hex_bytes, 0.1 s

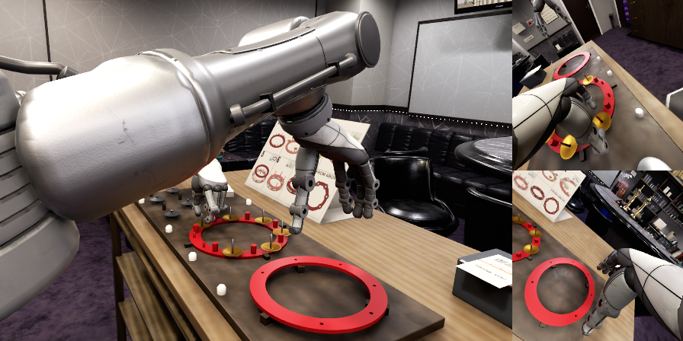R 103 185 509, 0 100 0, 80 0 59, 104, tips 9 -10 133, 25 112 135, 7 113 135, -11 113 131. L -119 332 857, -11 99 -7, -52 0 85, 27, tips 15 -21 122, 17 -81 123, 7 -47 80, -11 -43 71. Camera 376, 1 24 97, 100 -3 0

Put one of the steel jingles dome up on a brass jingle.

8008008008008008000008008008008008008008008008008008008008108167B180F7FC796BE0800800800800800800800800800800800800
